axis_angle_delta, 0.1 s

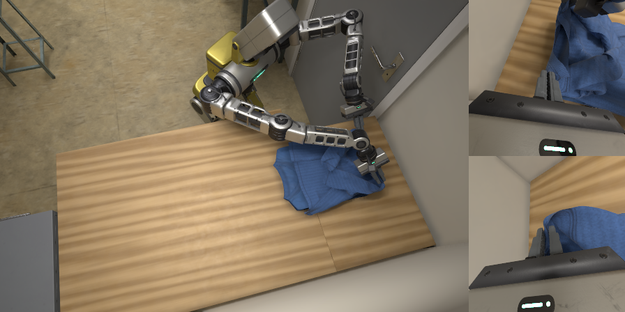R 749 -14 116, 77 0 -64, -36 -82 -44, 11. L 571 116 118, 68 -25 -68, -50 -85 -19, 3. Base. Camera 537 -679 1223, -23 30 -93, 75 66 3

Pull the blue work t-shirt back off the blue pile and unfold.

right position: 0.2 0.3 0.0; rotation: 0.95 0.31 0.00 0.5; gripper: 2.1
left position: 0.0 0.0 0.0; rotation: 0.62 -0.55 0.56 0.1; gripper: 0.2
base: 0.0 0.0 0.0
